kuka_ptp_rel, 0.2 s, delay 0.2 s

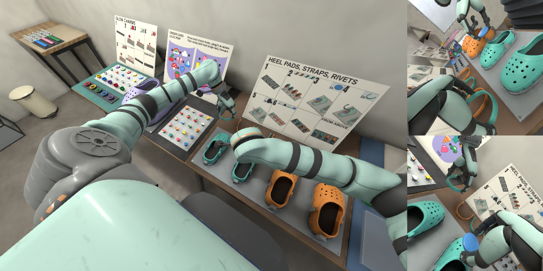R joints 73 15 -77 108 71 -120 136, 383 89 120, 2 0 -100, 99 13 2, 19, tips 13 18 104, 12 62 105, 5 37 56. L joints 45 46 -31 75 121 -97 -39, 514 237 88, 0 0 -100, -1 100 0, 41, tips 13 -3 104, 12 -76 105, 5 -37 56. Torso joints 289. Base. Camera 95 44 593, 43 35 -83, 57 -82 -5

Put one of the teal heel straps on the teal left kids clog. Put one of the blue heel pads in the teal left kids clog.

R: PTP_REL {A1 4.08, A2 -8.54, A3 -2.84, A4 -9.35, A5 2.27, A6 1.04, A7 4.65}
R: GRIP(4.5)
L: PTP_REL {A1 -0.04, A2 -0.17, A3 -0.04, A4 -0.26, A5 -0.13, A6 0.06, A7 -0.20}
L: GRIP(26.0)
SET_torso({t1 1.2})
